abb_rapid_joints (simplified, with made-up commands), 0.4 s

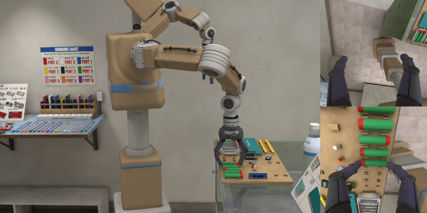R joints 94 54 -124 110 -60 -8 -23, 322 -368 33, 0 0 -100, -97 23 0, 60, tips 0 -38 146, 0 39 146. L joints 132 21 -126 102 -64 34 -104, 396 217 267, 0 0 -100, 0 -100 0, 126, tips 0 75 146, 0 -74 147. Torso joints 730. Base. Camera -163 -1765 580, 15 97 -22, 99 -16 -3
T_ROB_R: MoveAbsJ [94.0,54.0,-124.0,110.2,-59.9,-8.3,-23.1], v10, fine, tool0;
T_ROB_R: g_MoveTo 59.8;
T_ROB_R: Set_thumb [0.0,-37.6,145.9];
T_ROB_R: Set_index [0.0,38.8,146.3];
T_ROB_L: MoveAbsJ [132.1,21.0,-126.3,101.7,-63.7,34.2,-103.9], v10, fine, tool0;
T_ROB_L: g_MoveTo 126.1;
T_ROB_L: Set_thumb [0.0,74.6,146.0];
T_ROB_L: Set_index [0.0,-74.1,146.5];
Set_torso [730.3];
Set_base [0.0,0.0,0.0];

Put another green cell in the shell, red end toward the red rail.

T_ROB_R: MoveAbsJ [98.0,51.7,-121.3,113.8,-65.0,-5.7,-16.9], v100, fine, tool0;
T_ROB_R: g_MoveTo 45.1;
T_ROB_R: Set_thumb [0.0,-26.3,143.9];
T_ROB_R: Set_index [0.0,22.9,143.4];
T_ROB_L: MoveAbsJ [132.1,21.0,-126.3,101.7,-63.6,34.2,-104.0], v10, fine, tool0;
